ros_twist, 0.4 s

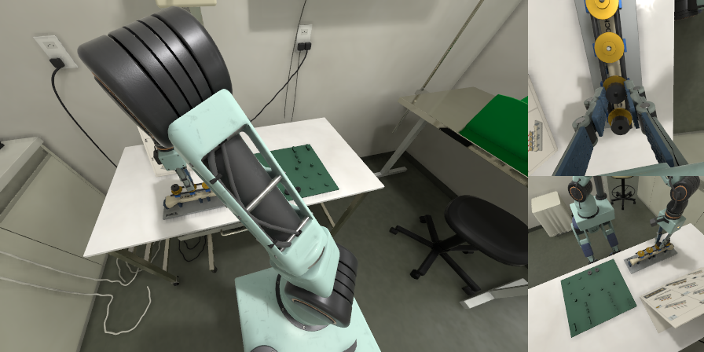R 463 285 898, 0 -1 -100, -99 -11 0, 27. Base. Camera -5 115 1421, 62 -16 -76, -26 -97 0

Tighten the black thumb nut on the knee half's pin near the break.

twist: {linear: {x: -0.001, y: 0.000, z: 0.000}, angular: {x: 0.00, y: -0.01, z: -0.69}}
gripper: {position: 0.025}
cmd_vel: {linear: {x: 0.000, y: 0.000}, angular: {z: 0.000}}
